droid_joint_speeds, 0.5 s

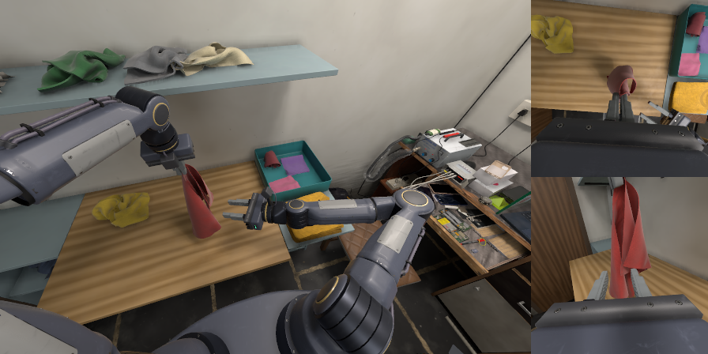R joints 59 72 70 132 10 -11 75, 430 -8 1027, 47 86 -18, 88 -48 0, 41. L joints -19 22 11 84 -29 73 35, 497 101 1175, 25 -1 -97, 1 -100 1, 2. Torso joints 558. Base. Camera 49 -23 1571, 65 -19 -73, -28 -96 0

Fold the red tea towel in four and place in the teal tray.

[0.00, 0.00, 0.00, 0.00, 0.00, 0.00, 0.00, 0.63, 0.01, 0.15, -0.01, -0.25, 0.12, 0.30, -0.02, 0.98, 0.000, 0.000, 0.000, 0.000]
